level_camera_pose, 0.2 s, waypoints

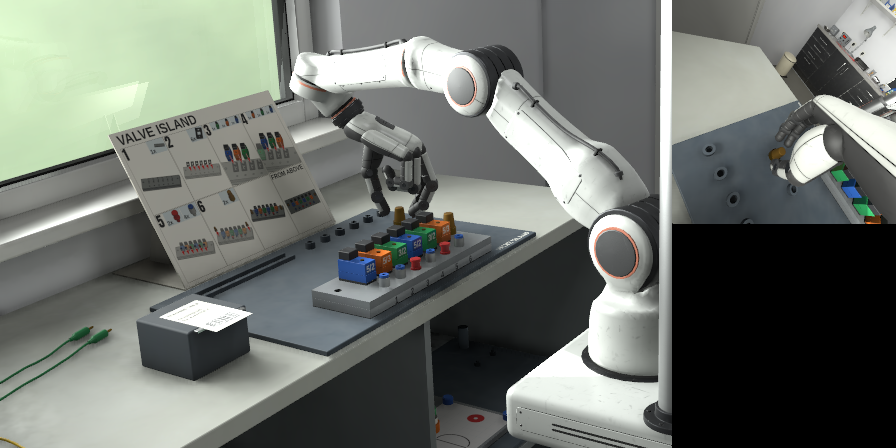R 75 595 2039, 1 100 0, 99 -1 -15, 35, tips 21 38 177, 34 94 178, 9 94 178, -14 57 94, -31 56 85. Base. Camera 656, -2 29 96, 100 8 0
R519649760501600500599499485035t500500500i500500500m500500500r500500500l500500500 B500500500

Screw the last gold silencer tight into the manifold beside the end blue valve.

R519649760501600500599499485025t500506500i500494500m500495500
